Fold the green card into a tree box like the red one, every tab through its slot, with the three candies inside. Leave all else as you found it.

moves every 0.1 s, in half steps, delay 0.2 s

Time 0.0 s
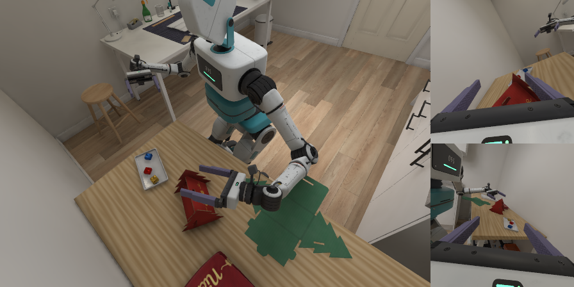C551 R392654464541507409411483458128e427678554 L462651335406507533533539586128e571671367

hold
R500496500 L500496500
R500484500e500484500 L500484500e500484500
R500468500e500466500 L500468500e500466500
R500454500e500456500 L500454500e500456500
R500448500e497454501 L500448500e500454496
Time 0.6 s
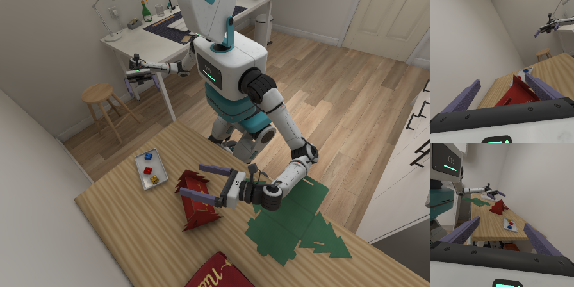C551 R392651464542507409411483458128e427677554 L462648335406507533533539586128e571670367

R500452500e497456501 L500452500e501456498
R500456500e500458500 L500456500e500458500
R500458500e500458500 L500458500e500458500
R500460500e500460500 L500460500e500460500
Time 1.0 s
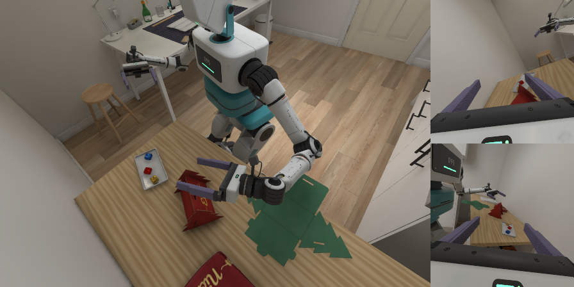C551 R392640464542507409411483458128e427667554 L462637335406507532533539586128e571660366

R500462500e500462500 L500462500e500462500
R500464500e501462498 L500464500e500462500
R500468500e503464499 L500468500e500464504
R500482500e505472498 L500482500e500474504
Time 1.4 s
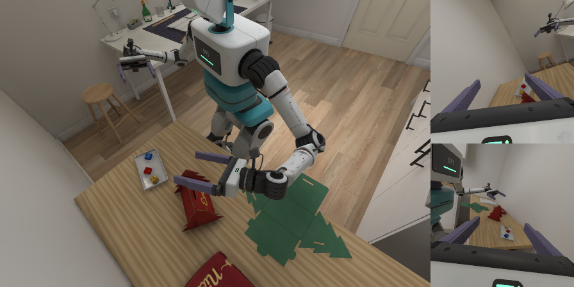C551 R392632464542507409411483458128e427658554 L462628335406507532533539586128e571651366

hold
hold
hold
hold
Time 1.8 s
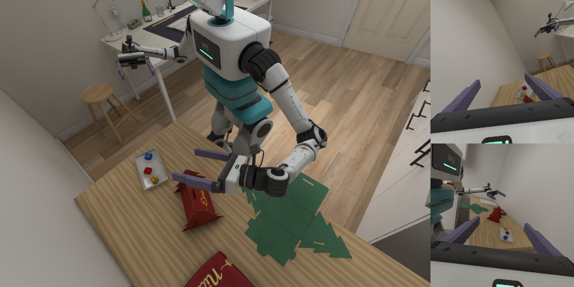C551 R392628464541507409411483458128e427653554 L462625335406507533533539586128e571646367

hold
B499500498
B498500492
B496500482
B493500472
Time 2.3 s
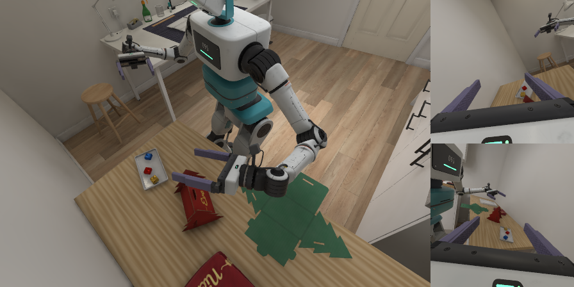C551 R393628465541507409411483458128e428653554 L461625335406507533533539586128e571646367

L499500502 B491500464
R501498503 B489501456
L497500501 B487501448
B485501440
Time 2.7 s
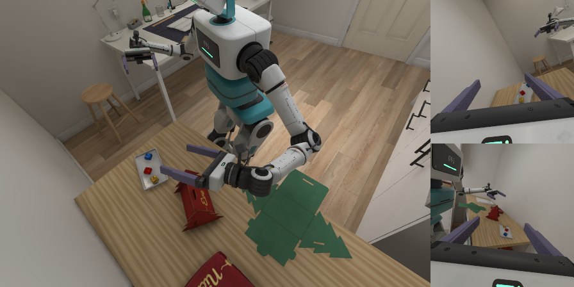C551 R395628477533507406407483467128e437653562 L452625342409507542541539583128e565646364

B483501435
B482501430
R502500501 B482501426
B481501422
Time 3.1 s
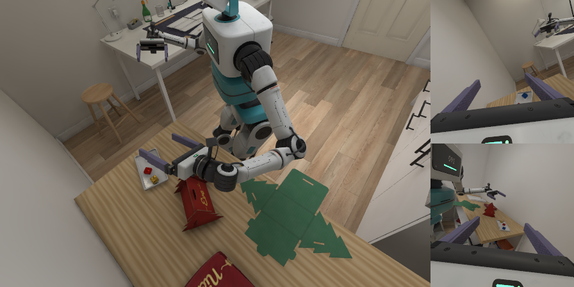C551 R403628498517507402403483482128e460653576 L437625355417507556554539575128e551646358

B480501420
B480502419
L500498500 B480502420
B480502422
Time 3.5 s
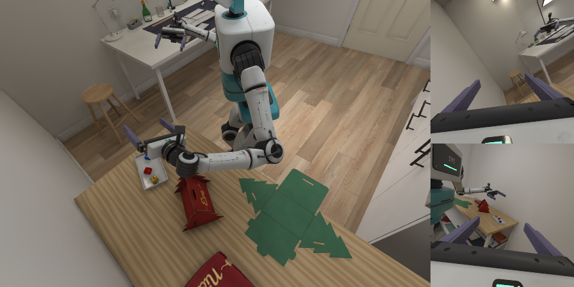C551 R423628529490507401402483508128e493653588 L417625383435507575571539558128e531646355

B481501424
R500500500 B482501427
B483501432
B485501437
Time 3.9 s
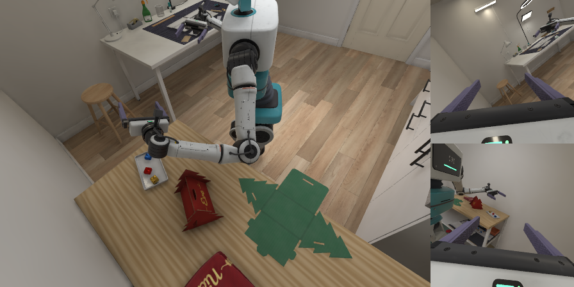C551 R447628552467507406407483531128e530653592 L407625410454507589583539540128e510646357

L501500498 B486501444
R498500499 B488501451
B490500459
L501502498 B492500467
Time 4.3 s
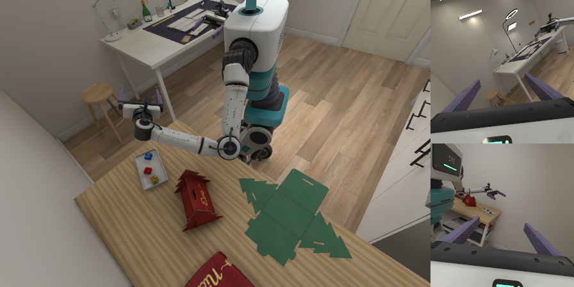C551 R469628565450507414414483548128e559653589 L403625433472507596589539524128e494646362

R498500499 B494500477
L499500497 B496500486
R496500498 B497500495
L499500497 B491500499
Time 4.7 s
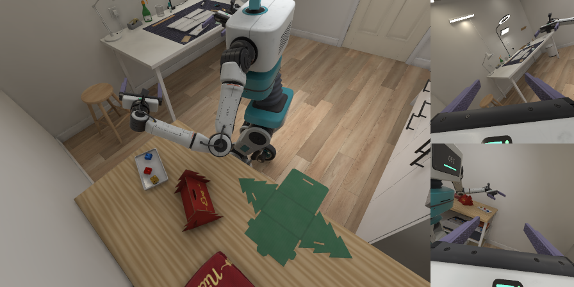C551 R480628569443507418419483556128e574653585 L403625444480507598591539516128e487646366

L501500498 B477500501
B461500500
B450500500
B445500499
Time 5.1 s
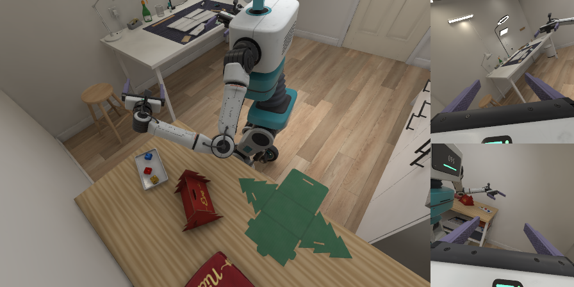C551 R485629567443507418419483556128e579653583 L409626442481507598591539515128e490646365

B444500500
B449500500
B458500500
B472500499
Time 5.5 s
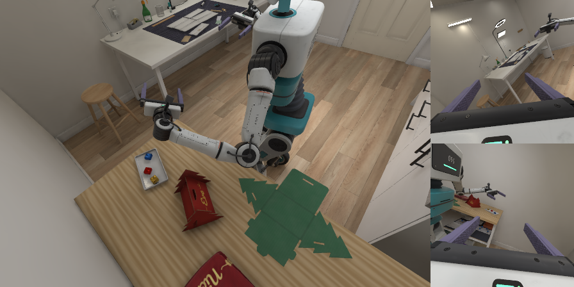C551 R507628555443507418419483556128e600653572 L430625430481507598591539515128e510646354

B487500500
B498500503
B502500508
B501500514
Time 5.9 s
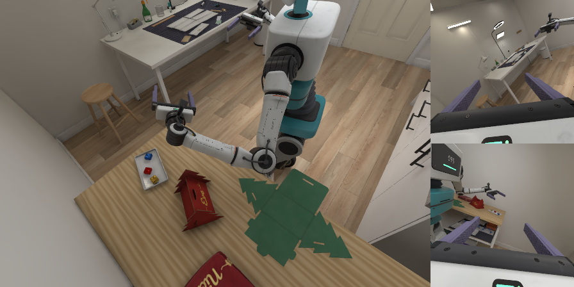C551 R517628550442507419419482556128e612653565 L440625425481507598591539515128e522646348

B500500521
B500500528
L499500497 B500500534
R498500499 B499500540
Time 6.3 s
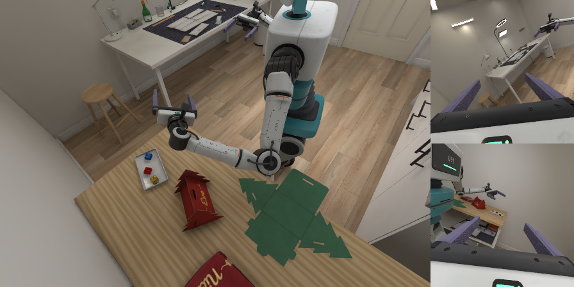C551 R511628547447507416416483552128e607653567 L441625419476507597590539520128e526646346

B499500546
B500500551
B500500556
L500500500 B500500561
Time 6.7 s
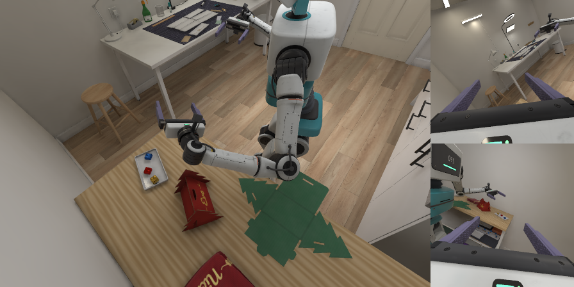C551 R500628538458507409410483540128e593653569 L447625401463507593587539531128e540646340

R501500498 B500500566
B500500570
B500500573
B500500576
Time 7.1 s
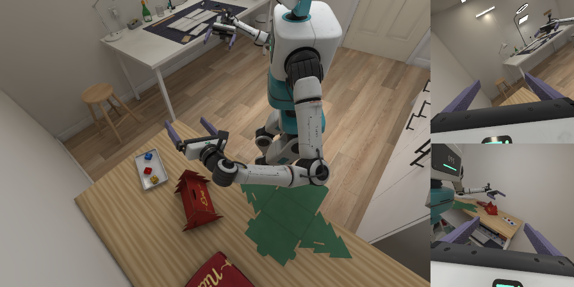C551 R487628523474507404405483525128e571653570 L457625379449507586580539545128e561646334

R500500500500500500500 B500500578
B500500580
L501500498 B500500582
B500500584
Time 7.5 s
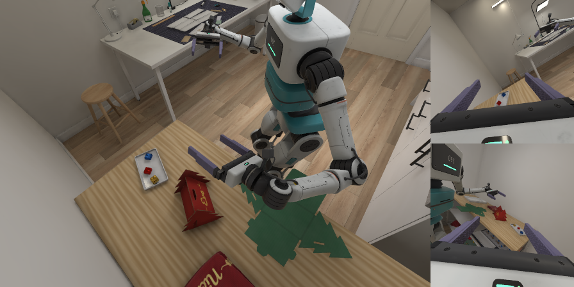C551 R472628496500507400402483499128e545653564 L481625350428507569566539564128e589646333

B500500584
B500500584
B500500583
B500500582
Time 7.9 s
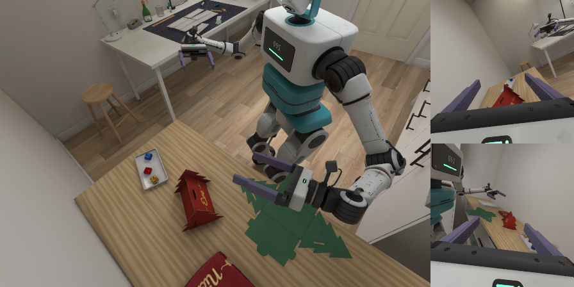C551 R465628467525507403405483474128e518653552 L510625327413507549547539579128e619646339

L499500502 B500500581
B500500579
B500500576
B500500572
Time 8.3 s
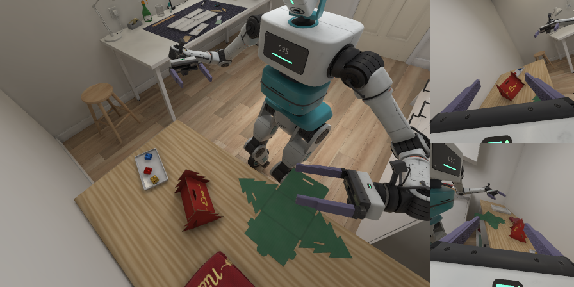C551 R465628438548507413414483451128e495653533 L544625314404507526526539588128e647646352

B500500569
B500500565
B500500561
B500500556
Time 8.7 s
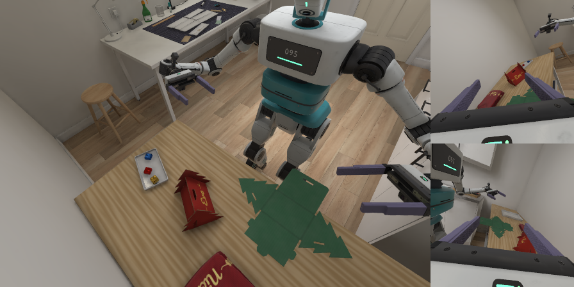C551 R471628413566507425427483434128e480653512 L575625309400507504506539592128e668646370

B500500551
L498500499 B500500546
B500500540
R499500502 B500500534
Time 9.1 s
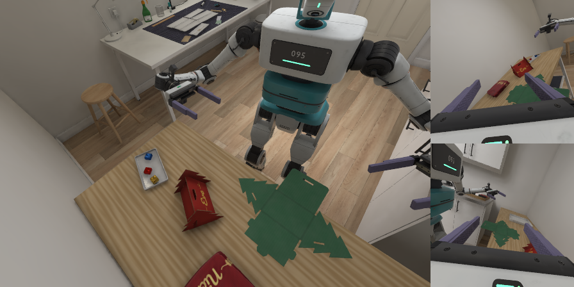C551 R480628395578507437439483423128e471653493 L599625310401507487491539592128e681646386

L497500501 B500500527
B500500521
B500500515
R497500501 L498500499 B500500508
